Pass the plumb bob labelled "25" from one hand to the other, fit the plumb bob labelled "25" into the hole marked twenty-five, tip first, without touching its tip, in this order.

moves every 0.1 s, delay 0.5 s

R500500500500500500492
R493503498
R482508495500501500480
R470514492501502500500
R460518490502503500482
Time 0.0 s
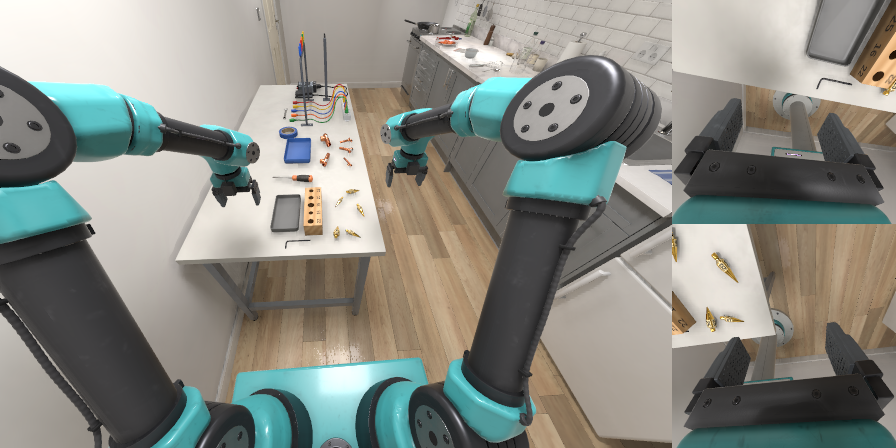C549 R556623403500600500600500508094 L424621379500600501600500508094

R454521489503504500500
R453522488503505500481
R452524488503505500500
R453524488503505500486
R454525488503505500500
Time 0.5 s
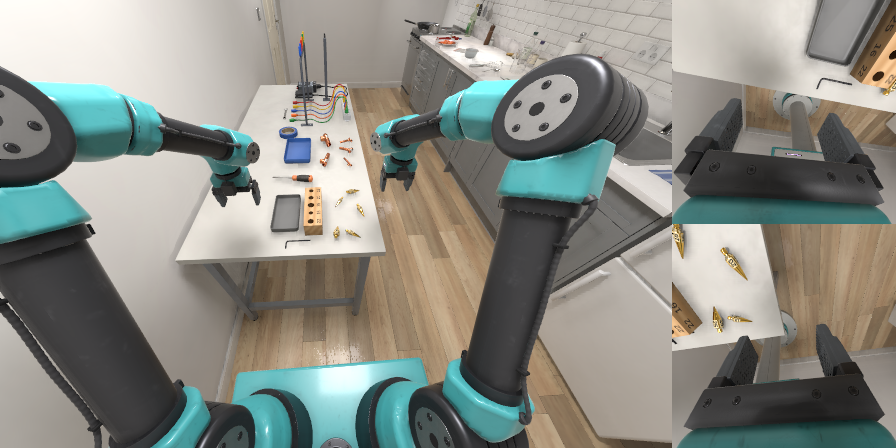C549 R544628400500600501600500505064 L424621379500600501600500508094

R455526488503505500500
R457528489502504501500
R462528491502503501500
R471527493502503500500
R480525495
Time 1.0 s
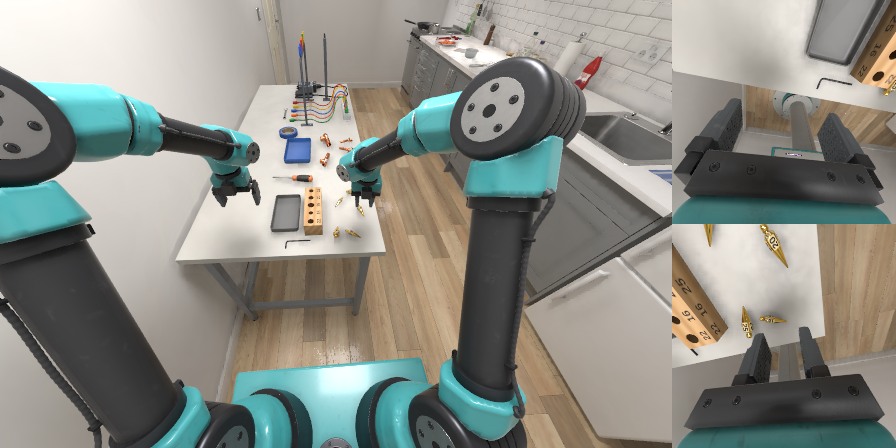C549 R518641393501600507600499495037 L424621379500600501600500508094

R490518497
hold
hold
hold
R500502500500500501497
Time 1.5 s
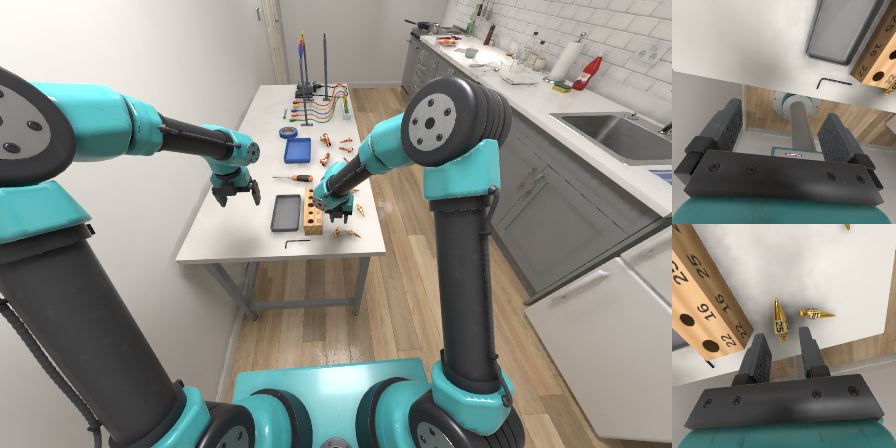C549 R500657388502599510599499489037 L424621379500600501600500508094

R500512500
R501523500500501500500
R502527501
R501525501
R500519501
